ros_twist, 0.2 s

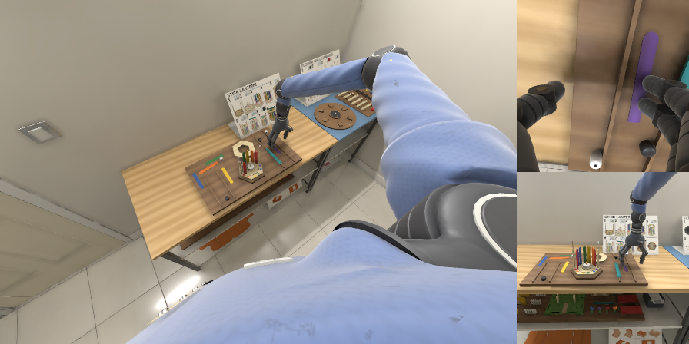R 861 -436 44, 0 0 -100, -36 93 0, 93, tips 0 -58 177, 15 57 178, -15 57 178. Base. Head -20 55. Camera 126 -32 895, 53 -19 -82, -34 -94 0

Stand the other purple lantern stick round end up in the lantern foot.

twist: {linear: {x: -0.001, y: 0.001, z: 0.035}, angular: {x: 0.00, y: 0.00, z: 0.00}}
gripper: {position: 0.093}
thumb: {thumb_x: 0.000, thumb_y: 0.000, thumb_z: 0.000}
index: {index_x: 0.000, index_y: 0.000, index_z: 0.000}
middle: {middle_x: 0.000, middle_y: 0.000, middle_z: 0.000}
cmd_vel: {linear: {x: 0.000, y: 0.000}, angular: {z: 0.00}}
head: {pan: 0.00, tilt: 0.00}
